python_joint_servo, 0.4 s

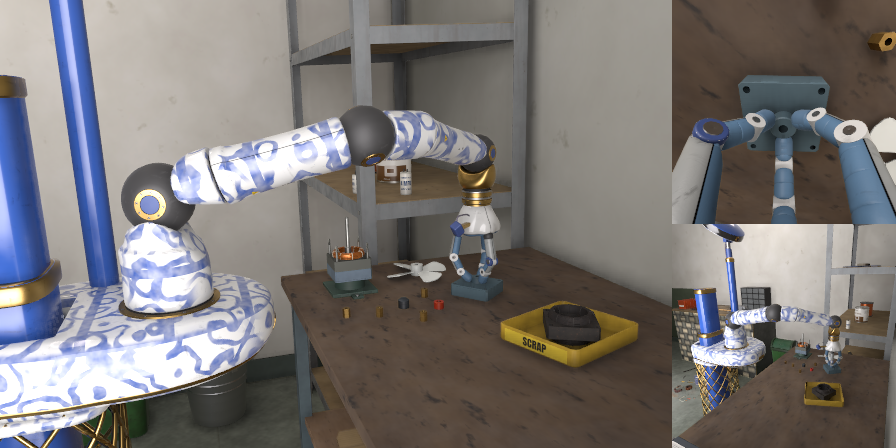R joints 12 73 60 56 -59 76 -63, 665 121 41, 0 -1 -100, -15 99 -1, 18, tips 0 -18 146, 14 8 147, -15 9 147. Torso joints 513. Base. Camera 117 -959 420, 22 95 -21, 97 -24 -5
arm.servo_j([0.208, 1.280, 1.040, 0.977, -1.027, 1.333, -1.101])
arm.gripper.move(0.018)
arm.move_thumb(0.000, -0.018, 0.146)
arm.move_index(0.014, 0.008, 0.147)
arm.move_middle(-0.015, 0.009, 0.147)
torso.move(0.513)
base.move(0.000, 0.000, 0.000)

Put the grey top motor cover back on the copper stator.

arm.servo_j([0.241, 1.168, 1.076, 1.084, -0.982, 1.371, -1.115])
arm.gripper.move(0.004)
arm.move_thumb(0.000, -0.006, 0.141)
arm.move_index(-0.001, -0.001, 0.138)
arm.move_middle(0.001, -0.001, 0.138)
